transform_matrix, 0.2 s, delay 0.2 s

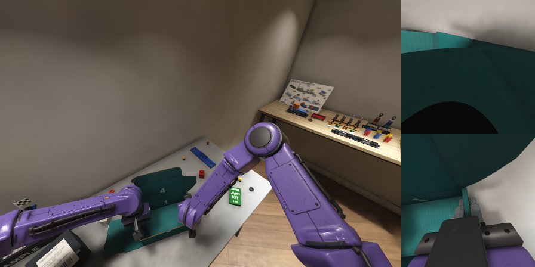R 468 -72 34, 60 -6 -80, 0 -100 8, 15. L 434 138 27, 0 0 -100, 0 -100 0, 7. Base. Camera 133 -26 684, 77 -24 -58, -30 -95 0
right matrix: 0.800 -0.001 0.600 0.468 0.046 -0.997 -0.063 -0.072 0.598 0.078 -0.797 0.034; gripper: 0.015
left matrix: 1.000 0.003 -0.001 0.434 0.003 -1.000 -0.002 0.138 -0.001 0.002 -1.000 0.027; gripper: 0.007
base: 0.000 0.000 0.000

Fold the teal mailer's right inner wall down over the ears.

right matrix: 0.802 -0.001 0.598 0.470 0.052 -0.996 -0.071 -0.074 0.596 0.088 -0.798 0.024; gripper: 0.009
left matrix: 1.000 0.003 -0.001 0.434 0.003 -1.000 0.002 0.138 -0.001 -0.002 -1.000 0.024; gripper: 0.000
